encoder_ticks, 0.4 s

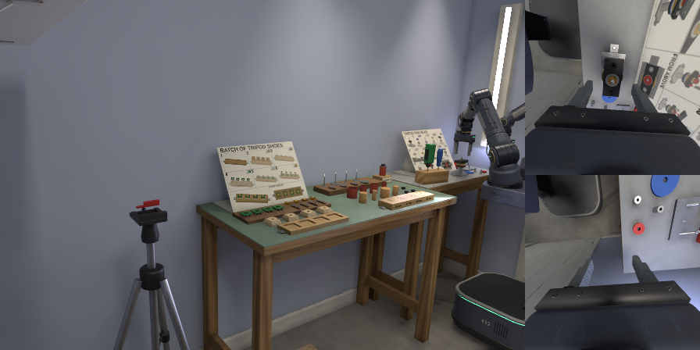R joints 18 3 1 123 -25 51 -92, 319 -331 112, 0 0 -100, 100 0 0, 72. L joints -39 47 2 80 -18 67 -39, 439 -90 141, 0 -1 -100, 100 2 0, 72. Torso joints 515. Base. Camera -902 2296 548, 81 -54 -23, -55 -84 2
2256,2079,2059,3443,1767,2632,997,72,1604,2585,2076,2961,1842,2809,1609,72,515,0,0,2048

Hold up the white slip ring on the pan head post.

2255,2079,2059,3443,1767,2632,997,72,1603,2596,2073,2969,1835,2793,1610,72,515,0,0,2048
